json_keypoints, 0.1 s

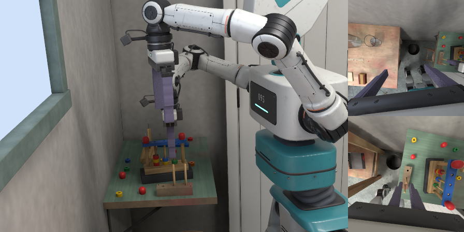R 397 -217 161, 0 -1 -100, -17 -98 1, 24. L 474 121 415, 0 0 -100, 0 -100 0, 128. Base. Camera 674 1291 750, -18 -94 -28, -98 21 -6
{"right": {"points": [397.7, -215.8, 280.7, 401.0, -195.0, 160.6, 393.4, -238.3, 160.9]}, "left": {"points": [473.6, 121.1, 534.7, 473.6, 47.1, 414.7, 473.6, 195.1, 414.7]}, "base": [0.0, 0.0, 0.000]}

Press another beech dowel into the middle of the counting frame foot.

{"right": {"points": [397.7, -217.0, 262.1, 401.2, -194.8, 142.2, 393.8, -238.2, 142.0]}, "left": {"points": [473.5, 121.1, 534.8, 473.5, 47.1, 414.8, 473.5, 195.1, 414.8]}, "base": [-0.1, 0.0, 0.000]}
